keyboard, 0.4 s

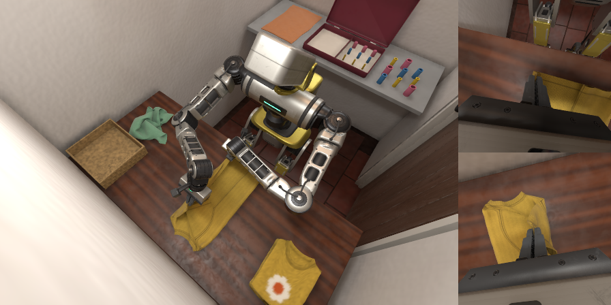R -119 875 299, -26 95 -19, -76 -9 64, 3. L 54 945 549, 1 93 38, 78 23 -58, 3. Base. Camera 1811, 3 86 51, 100 -3 0

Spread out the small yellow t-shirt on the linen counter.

R> d36 f29 s29 j2 x3 L> d10 f5 s8 i2 j3 x3
